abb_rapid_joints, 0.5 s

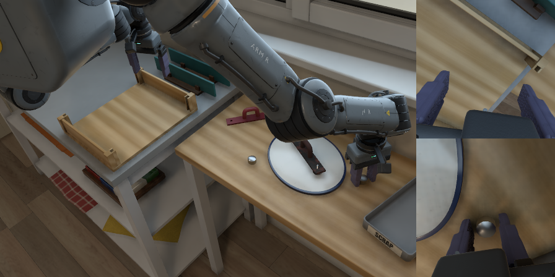R joints 5 35 9 47 -51 -46 -9, 340 -562 794, 0 0 -100, 60 -80 0, 36. L joints 8 -3 -20 93 0 -102 21, 454 92 982, 0 0 -100, 0 -100 0, 94. Torso joints 634. Base. Camera -420 -546 1643, 64 36 -68, 37 -92 -14
T_ROB_R: MoveAbsJ [5.0,34.5,8.7,46.7,-51.2,-45.7,-9.0], vmax, fine, tool0;
T_ROB_R: g_MoveTo 35.8;
T_ROB_L: MoveAbsJ [8.1,-3.0,-20.1,93.3,-0.3,-101.9,20.6], vmax, fine, tool0;
T_ROB_L: g_MoveTo 94.0;
Set_torso [634.0];
Set_base [0.0,0.0,0.0];

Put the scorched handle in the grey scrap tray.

T_ROB_R: MoveAbsJ [1.4,34.7,14.8,56.3,-59.8,-51.0,-2.4], vmax, fine, tool0;
T_ROB_L: MoveAbsJ [8.1,-3.0,-20.1,93.5,-0.3,-102.1,20.5], vmax, fine, tool0;
Set_torso [633.2];
Set_base [-0.1,-0.2,0.0];
